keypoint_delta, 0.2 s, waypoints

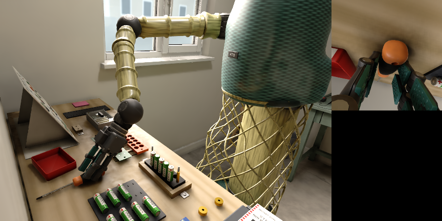R -218 450 553, -50 76 -42, 63 0 -77, 32. Base. Camera 484, 2 38 93, 100 -6 0

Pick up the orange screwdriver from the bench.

R500485499520500477480500527
